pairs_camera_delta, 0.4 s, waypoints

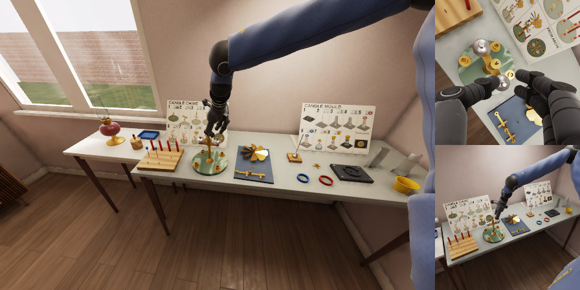R -7 -67 725, -7 53 85, 68 -59 43, 24, tips 0 -24 176, 15 22 178, -15 23 178. Base. Head -7 34. Camera 1375, 0 -82 -57

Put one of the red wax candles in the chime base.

position x=-42 y=-54 z=-19 rotation rx=-3.6 ry=+0.7 rz=-1.1 grip=+1 thumb thumb_x=+0 thumb_y=+1 thumb_z=+0 index index_x=+0 index_y=+0 index_z=+0 middle middle_x=+0 middle_y=-1 middle_z=+0 | base forward=+0 left=+0 turn_left=+0.0
